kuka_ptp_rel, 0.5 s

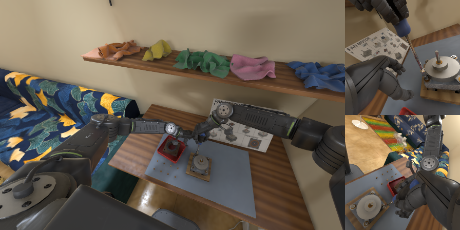R joints 87 22 -106 83 121 -56 -56, 475 -2 249, -9 -11 -99, -26 96 -9, 18, tips 13 22 104, 20 50 106, 4 56 105, -9 36 47, -18 35 43. L joints 60 35 -95 81 109 -19 -32, 517 37 127, -8 -32 -94, -58 78 -22, 49, tips 13 -8 104, 20 -70 106, 5 -70 105, -8 -34 55, -18 -33 50. Torso joints 841. Base. Camera 131 27 753, 66 23 -71, 33 -94 0

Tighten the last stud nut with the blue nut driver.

R: PTP_REL {A1 1.46, A2 -6.27, A3 -3.19, A4 -8.13, A5 4.70, A6 -10.41, A7 -19.21}
R: GRIP(3.0)
L: PTP_REL {A1 0.02, A2 -0.04, A3 -0.10, A4 0.02, A5 -0.10, A6 0.10, A7 0.11}
L: GRIP(49.6)
